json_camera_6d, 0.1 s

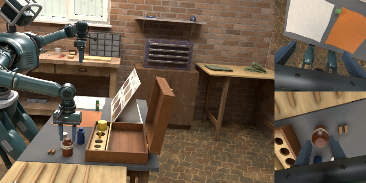R -301 201 1094, -7 96 27, -100 -6 -5, 42. L -359 -208 1628, -7 96 28, 14 29 -95, 110. Base. Camera 1404, 7 -96 -28
{"right": {"position": [-0.301, 0.201, 1.094], "rotation": [0.029, 0.278, -0.960, -0.997, -0.064, -0.049], "gripper": 0.042}, "left": {"position": [-0.359, -0.208, 1.628], "rotation": [0.988, 0.032, 0.153, 0.138, 0.286, -0.948], "gripper": 0.110}, "base": [0.000, 0.000, 0.000]}

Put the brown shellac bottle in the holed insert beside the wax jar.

{"right": {"position": [-0.301, 0.206, 1.095], "rotation": [0.030, 0.277, -0.960, -0.997, -0.063, -0.049], "gripper": 0.042}, "left": {"position": [-0.359, -0.208, 1.628], "rotation": [0.988, 0.032, 0.153, 0.138, 0.286, -0.948], "gripper": 0.110}, "base": [0.000, 0.000, 0.000]}
